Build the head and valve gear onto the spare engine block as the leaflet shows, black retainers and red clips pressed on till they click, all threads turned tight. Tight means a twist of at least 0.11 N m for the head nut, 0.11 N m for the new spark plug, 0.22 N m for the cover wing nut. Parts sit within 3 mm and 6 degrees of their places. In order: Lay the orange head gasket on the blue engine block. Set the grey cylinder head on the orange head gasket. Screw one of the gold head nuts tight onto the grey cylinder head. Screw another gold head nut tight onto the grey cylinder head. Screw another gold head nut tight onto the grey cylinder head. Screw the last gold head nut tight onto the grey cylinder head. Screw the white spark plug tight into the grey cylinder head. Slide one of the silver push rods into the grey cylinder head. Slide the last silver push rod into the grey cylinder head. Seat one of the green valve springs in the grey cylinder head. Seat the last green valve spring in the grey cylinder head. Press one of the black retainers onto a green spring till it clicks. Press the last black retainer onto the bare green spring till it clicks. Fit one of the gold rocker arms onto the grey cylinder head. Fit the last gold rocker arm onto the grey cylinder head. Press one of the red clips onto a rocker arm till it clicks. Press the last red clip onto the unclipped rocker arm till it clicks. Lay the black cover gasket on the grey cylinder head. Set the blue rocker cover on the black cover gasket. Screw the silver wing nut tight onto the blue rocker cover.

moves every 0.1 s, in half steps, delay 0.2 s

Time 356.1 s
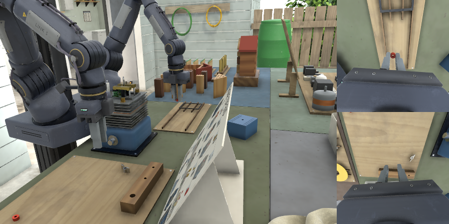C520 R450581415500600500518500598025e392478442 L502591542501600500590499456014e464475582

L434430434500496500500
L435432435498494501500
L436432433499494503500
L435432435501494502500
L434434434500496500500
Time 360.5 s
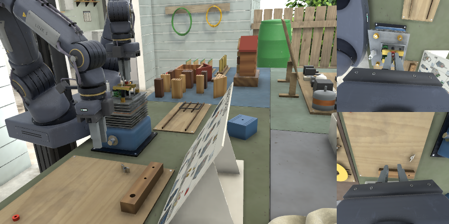C520 R450581415500600500518500598025e392478442 L458557495500600500594500467008e451469568

L499512503
L499518503
L499520503
L498520501
hold
hold
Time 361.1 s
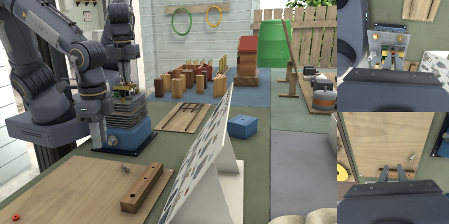C520 R450581415500600500518500598025e392478442 L458559495500600499594500467008e452469567

hold
R489502496500510500500 L504500505500496500500
R478506490500520500500 L512482512500492500500
R467508486500530500500 L538482531500480500500
R462510485500534500500 L562490548500468500506
R458512482500538500500 L573506559500460500500
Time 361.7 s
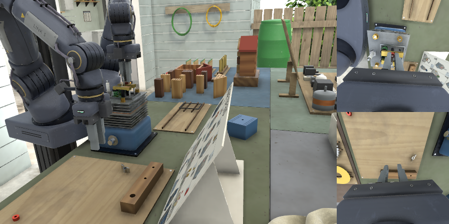C520 R448583413500600500527500596025e391478442 L460557496500600500596500471008e451469570

R456514481500540500500 L576514560500460500529
R456514481500540500500 L579520561499460498500
R456514481498540501500 L579522561499460498533
R458514482498538501500 L576524560502458499500
R456514481500538500500 L575526558502460499533
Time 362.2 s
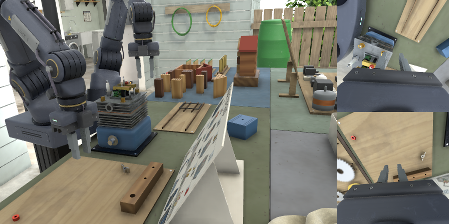C520 R437586408500600500558500581025e388477442 L479560511500600499600500505044e452470579

R458514480499538498500 L573528557500460500500
R458516480500540500500 L573532559500460500523
R458516482500540500500 L573534557500460500500
R458516482500538500500 L571536553499460498500
R456516481500540500500 L569544554501458497500
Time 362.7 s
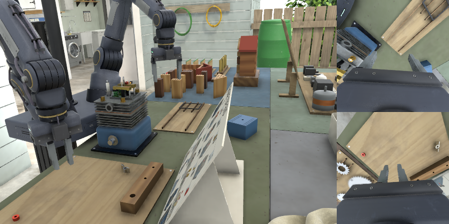C520 R426591402500600500583500556025e386478441 L499567526499600500591501541098e457471579

R456516481500540500500 L566548551501462497500
R459516479498540501500 L548546537500468500500
R458518480498540501500 L529542524500476500500
R458518482500538500500 L511526510499486498500
R458518482500538500500 L502508504
